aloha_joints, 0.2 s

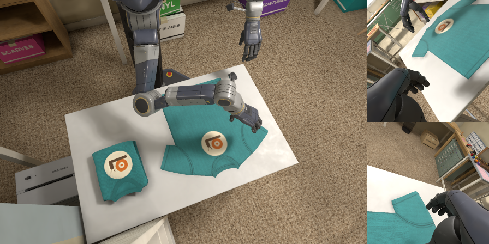R joints 54 49 -59 95 47 -79 -3, 547 -248 122, 1 -2 -100, 93 36 1, 71, tips 15 6 125, 21 92 126, 4 93 125, -12 94 122, -28 95 107. L joints 53 51 -79 118 58 -79 0, 403 79 129, 0 0 -100, -59 81 0, 78, tips 15 -1 125, 21 -94 125, 4 -94 125, -12 -94 121, -28 -95 107. Torso joints 567. Base. Camera 478 -675 922, -16 35 -92, 87 50 4
[0.916, 0.896, -1.372, 2.068, 1.007, -1.373, 0.005, 0.81, 0.015, -0.001, 0.125, 0.021, -0.094, 0.125, 0.004, -0.094, 0.125, -0.012, -0.094, 0.121, -0.028, -0.095, 0.107, 0.935, 0.859, -1.031, 1.658, 0.814, -1.378, -0.046, 0.74, 0.015, 0.006, 0.125, 0.021, 0.092, 0.126, 0.004, 0.093, 0.125, -0.012, 0.094, 0.122, -0.028, 0.095, 0.107, 0.567, 0.000, 0.000, 0.000]

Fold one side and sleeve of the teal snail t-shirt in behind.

[0.871, 0.913, -1.393, 2.028, 1.080, -1.335, -0.109, 0.76, 0.015, -0.005, 0.125, 0.021, -0.090, 0.125, 0.004, -0.091, 0.125, -0.012, -0.093, 0.121, -0.028, -0.094, 0.108, 0.938, 0.872, -1.026, 1.597, 0.859, -1.342, -0.147, 0.77, 0.015, 0.003, 0.124, 0.021, 0.092, 0.126, 0.004, 0.092, 0.125, -0.012, 0.092, 0.122, -0.028, 0.094, 0.108, 0.567, 0.000, 0.000, 0.000]
